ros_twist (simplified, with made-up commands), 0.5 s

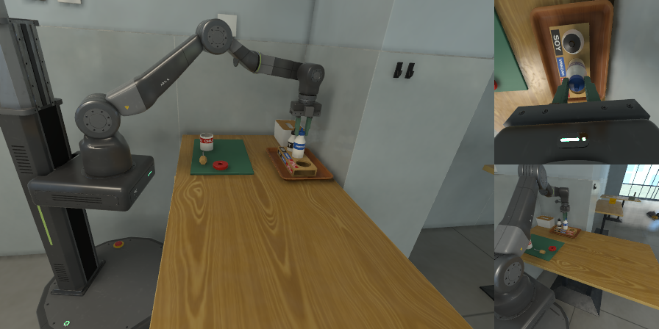R 738 224 143, 0 0 -100, 98 18 0, 29. Base. Camera 522 -778 469, 1 90 -44, 100 2 6

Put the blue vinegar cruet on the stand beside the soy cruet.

twist: {linear: {x: 0.000, y: -0.001, z: -0.048}, angular: {x: 0.00, y: 0.00, z: 0.00}}
gripper: {position: 0.043}
cmd_vel: {linear: {x: 0.000, y: 0.000}, angular: {z: 0.000}}
